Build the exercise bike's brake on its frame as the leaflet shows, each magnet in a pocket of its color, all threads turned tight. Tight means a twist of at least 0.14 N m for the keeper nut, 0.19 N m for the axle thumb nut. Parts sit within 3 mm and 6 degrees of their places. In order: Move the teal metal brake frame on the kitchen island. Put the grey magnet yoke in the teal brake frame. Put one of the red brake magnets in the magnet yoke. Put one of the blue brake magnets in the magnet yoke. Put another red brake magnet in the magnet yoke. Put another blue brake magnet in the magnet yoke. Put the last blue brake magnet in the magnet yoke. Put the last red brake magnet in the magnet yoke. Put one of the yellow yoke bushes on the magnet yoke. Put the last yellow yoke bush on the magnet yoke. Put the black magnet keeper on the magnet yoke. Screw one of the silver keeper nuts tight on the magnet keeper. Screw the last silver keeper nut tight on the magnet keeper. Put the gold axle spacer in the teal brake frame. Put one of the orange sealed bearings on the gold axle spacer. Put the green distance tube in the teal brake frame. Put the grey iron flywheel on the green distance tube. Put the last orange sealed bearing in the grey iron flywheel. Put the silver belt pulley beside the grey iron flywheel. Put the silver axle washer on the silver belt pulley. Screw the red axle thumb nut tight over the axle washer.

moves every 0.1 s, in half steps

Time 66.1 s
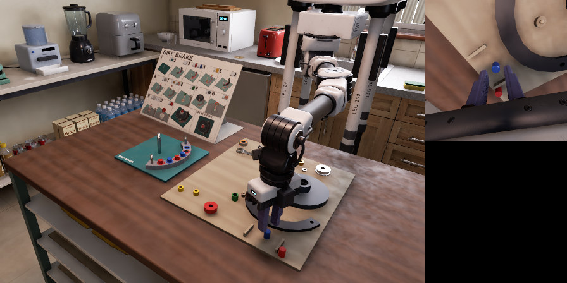C528 R535624383500600501584499554027e585564458

R498506501
R500512500
R500520500
R500524500
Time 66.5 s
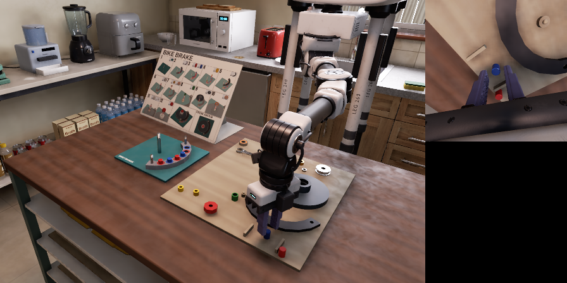C528 R535627383500600501584499554027e585565458

R500520500
R500512500
hold
hold
R500500500500500500473
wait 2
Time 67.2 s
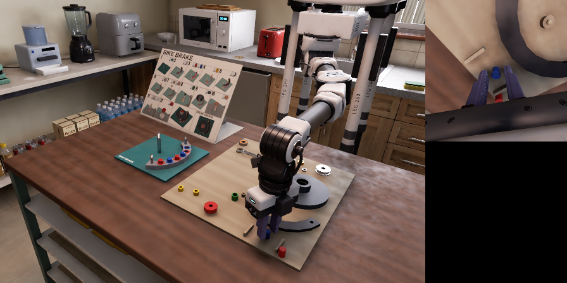C528 R535629383500600501584499554027e585566458

hold
hold
hold
hold
hold
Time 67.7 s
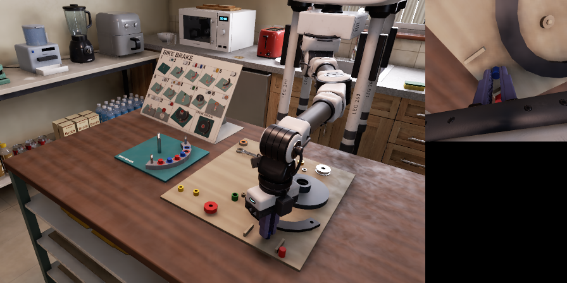C528 R535629383500600501584499554013e585566458

R500484500
R498466501
R492456512500502500500
R485460529500504500500
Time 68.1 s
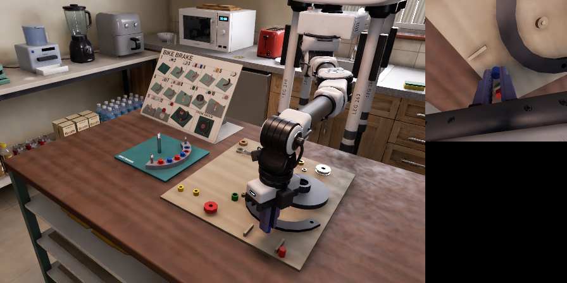C528 R534623384500600501585499553013e586563458

R469474553500508500500
R455490575500510500500
R443500596500514500500
R439500607500514500500
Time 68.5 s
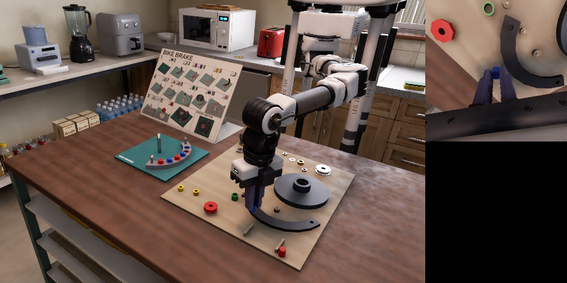C528 R526620399501600500588500547013e595559457

R435498613502514499500e514492502
R436500615503514501500e500496500
R433502614503516501500e489498500
R433500614502516499500e477494502
